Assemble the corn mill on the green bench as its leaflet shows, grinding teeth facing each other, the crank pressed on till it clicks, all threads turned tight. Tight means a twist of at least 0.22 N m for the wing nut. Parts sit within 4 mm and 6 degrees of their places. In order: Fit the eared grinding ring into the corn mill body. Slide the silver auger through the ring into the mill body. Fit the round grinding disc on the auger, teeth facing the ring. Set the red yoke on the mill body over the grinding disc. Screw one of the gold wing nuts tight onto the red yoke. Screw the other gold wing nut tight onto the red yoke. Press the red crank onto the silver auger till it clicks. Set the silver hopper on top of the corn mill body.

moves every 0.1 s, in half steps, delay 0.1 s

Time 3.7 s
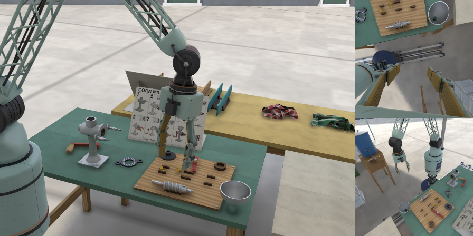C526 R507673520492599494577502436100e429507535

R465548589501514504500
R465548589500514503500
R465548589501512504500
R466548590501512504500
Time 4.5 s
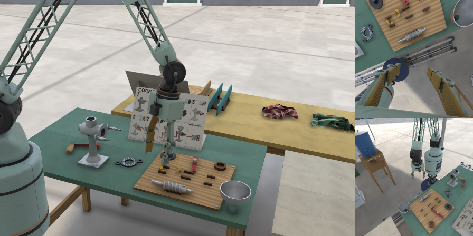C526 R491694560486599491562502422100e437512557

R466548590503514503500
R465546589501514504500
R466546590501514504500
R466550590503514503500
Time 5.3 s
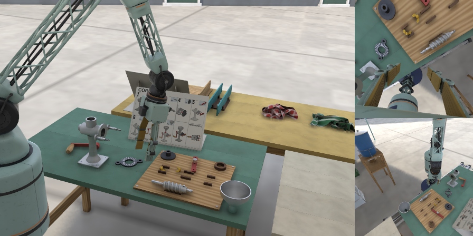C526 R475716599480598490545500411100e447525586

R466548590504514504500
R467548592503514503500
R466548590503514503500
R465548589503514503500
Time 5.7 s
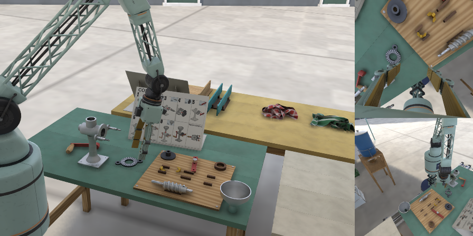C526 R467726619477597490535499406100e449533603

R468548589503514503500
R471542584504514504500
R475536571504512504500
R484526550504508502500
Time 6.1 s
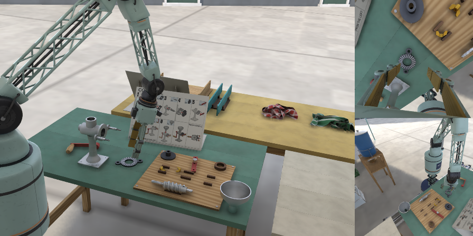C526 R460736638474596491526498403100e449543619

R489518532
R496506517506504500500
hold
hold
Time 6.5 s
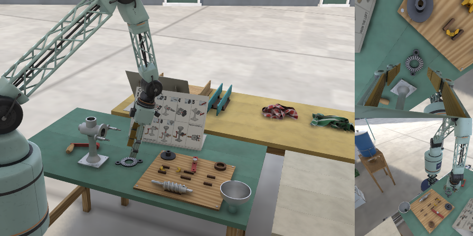C526 R458740644474596493522499403100e449547625

hold
R496510498
R492522497
R487538495
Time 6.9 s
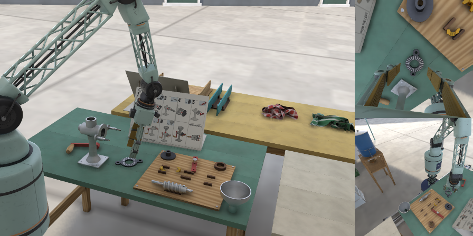C526 R457741643474596494522500402100e449547625

R485546492
R487544495
R489536497
R493526498
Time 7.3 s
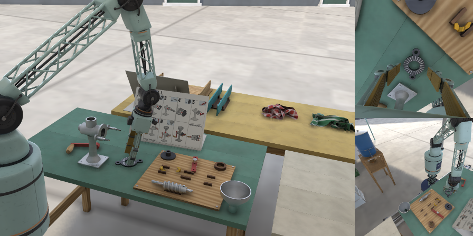C526 R454750642473596494522500403100e453554628

R494520500
R497512500
hold
hold
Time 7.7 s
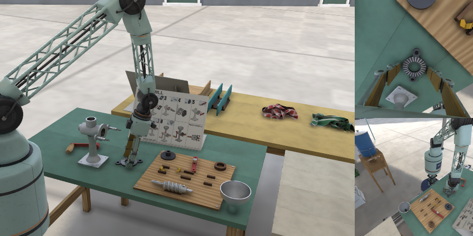C526 R453754642473596494522500403100e455558631

R500498500500500500460
R500500500500500500460
R500500500500500500460
R500500500500500500460
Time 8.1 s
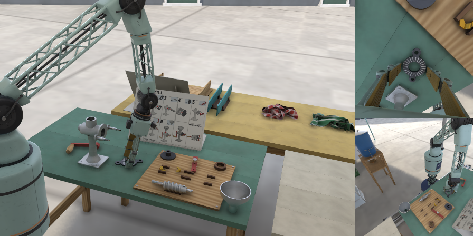C526 R453754642473596494522500403088e455558630

R500500500500500500460
R500500500500500500490
R500498500500500500490
R500492500500500500490
R501482501
R503470500
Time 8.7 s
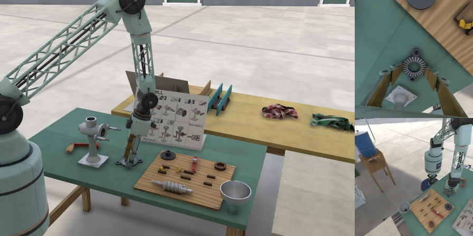C526 R453754642473596494522500403083e454557630

R503464500
R503466500
R501476501
R500488500
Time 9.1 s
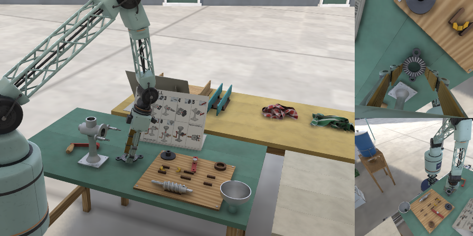C526 R454747642474596494522500403083e451551627

hold
hold
hold
R509492492508494509500
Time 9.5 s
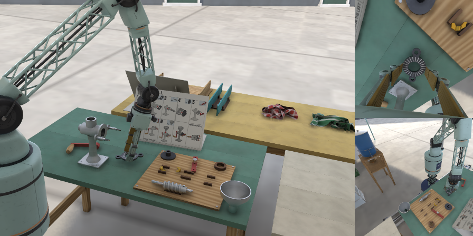C526 R454745642473596494522500403083e451550627

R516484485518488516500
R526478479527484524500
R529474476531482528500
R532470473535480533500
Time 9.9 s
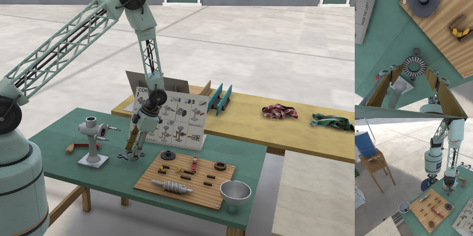C526 R458742639462592503531516407083e458551618

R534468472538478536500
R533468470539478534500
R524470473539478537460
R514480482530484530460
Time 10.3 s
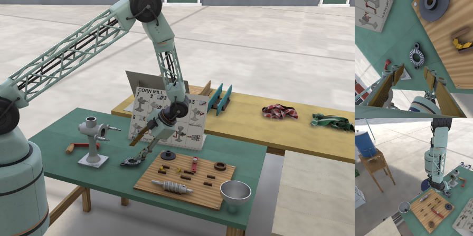C526 R465735633439577518539549422073e473559602

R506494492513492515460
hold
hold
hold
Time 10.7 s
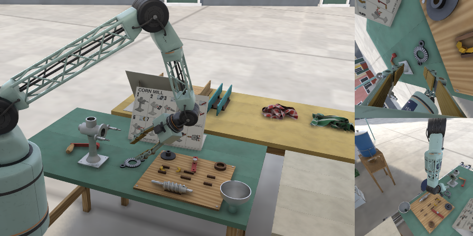C526 R466733631430569521538560429073e480567596

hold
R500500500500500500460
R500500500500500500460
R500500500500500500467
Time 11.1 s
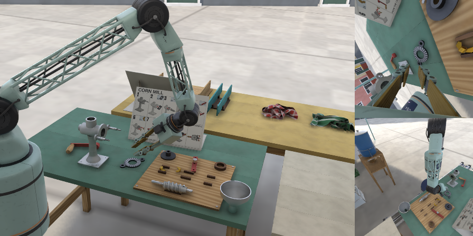C526 R466733631431569521538560429026e480566596

hold
hold
R497502506490504492540
R492506510480510483540
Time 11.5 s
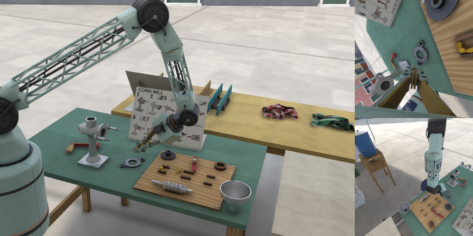C526 R466733631431569521538559429000e480566596

R487508515469514474540
R486512518460516468540
R486512523461520463540
R485512525465524459540
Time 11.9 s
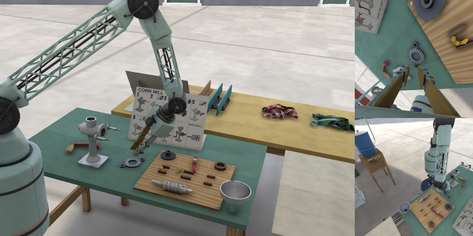C526 R463736635447584509537533413037e470557605

R483512523472526458540
R483512523478526455540
R488510519483520461527
R491506517490516468500
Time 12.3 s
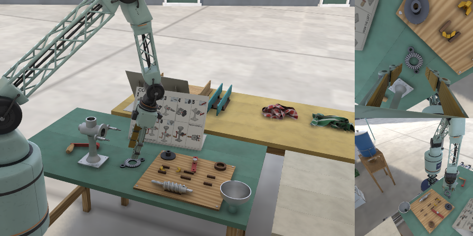C526 R460739639476597500523506403094e453545617

R495504510495510483500
hold
R500500500
R500500500500498500500
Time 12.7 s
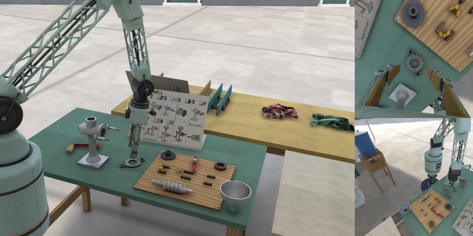C526 R459739641486599498518500402100e445542623

hold
R497508500
R496520498
R494538497
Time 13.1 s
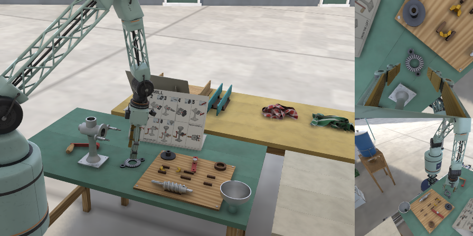C526 R459740641486599498518500402100e445542623

R494548497
R496548498
R496538498
R496528498
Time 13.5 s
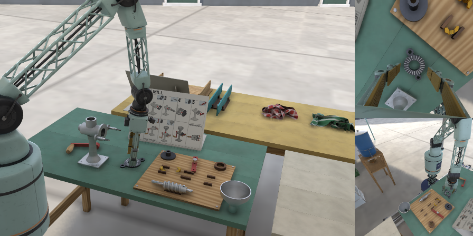C526 R457750641486599497518500402100e450550627

R496520498
R499510499
R500502500
hold
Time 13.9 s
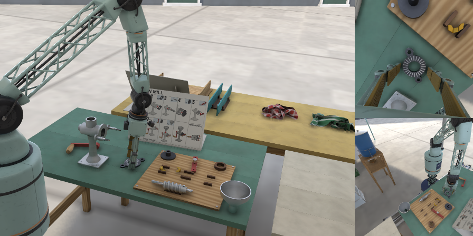C526 R457754640486599498518500402100e452554629

R500500500499500499460
R500500500499500499460
R499500501500500500460
R500500500500500500460
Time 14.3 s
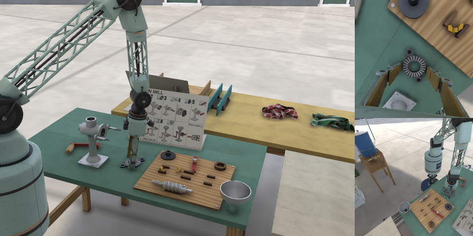C526 R457754641487599497518500402088e452554630

R500500500500500500460
R500500500500500500490
R500500500500500500490
R500494500500500500490
R501484501
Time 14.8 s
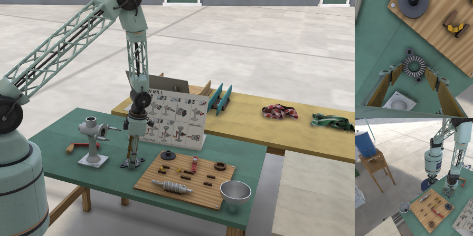C526 R457754641487599497518500402083e452554630

R503470500
R501462499
R500466500
R501476501
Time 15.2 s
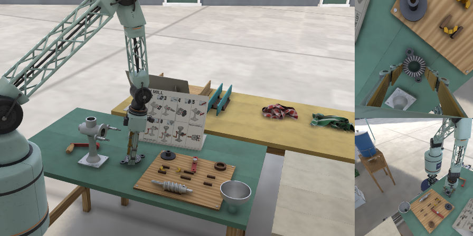C526 R457748641487599497518500402083e449549627

R501488501
hold
R500498500
hold
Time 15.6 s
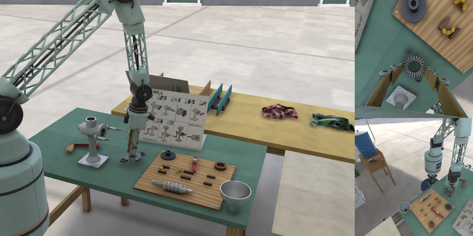C526 R457745641486599497518500402083e448547626

hold
R499492496502496509500
R499484490503492521500
R498474486508486536500
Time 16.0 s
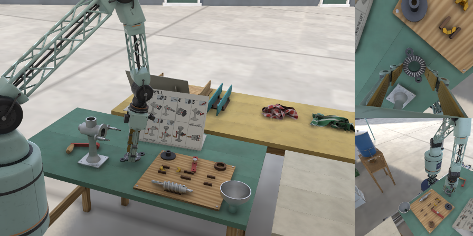C526 R457744640483598497521501402083e448547625

R496468484511482547500
R497466481513482553500
R497466481515482552500
R497464481517484552500
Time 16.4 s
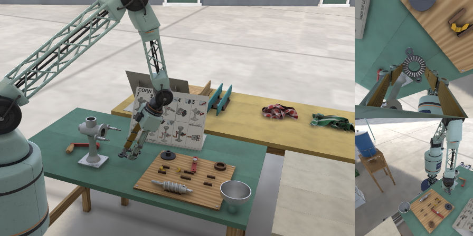C526 R456737636451587499531516406083e460552616

R494464481520486552500
R495466480525488551500
R495466480530490548500
R497466481535494547500
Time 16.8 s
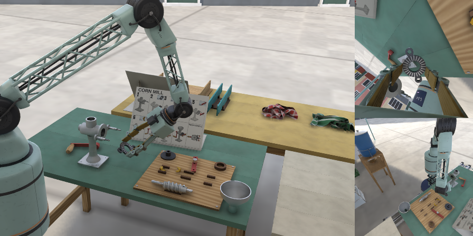C526 R455729632423564504531542415083e474566609

R495466483535496547500
R495468483536498546500
R495470483539500543500
R496470484541502542500
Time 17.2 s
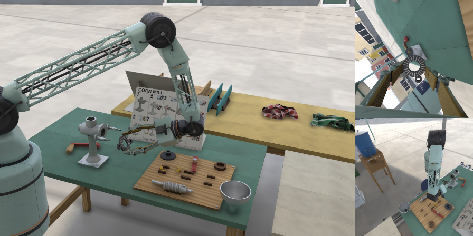C526 R455722628407535514516571431083e487582601

R495470486539502543500
R486472488536502540500
R476474492532502535500
R472484502520500522500
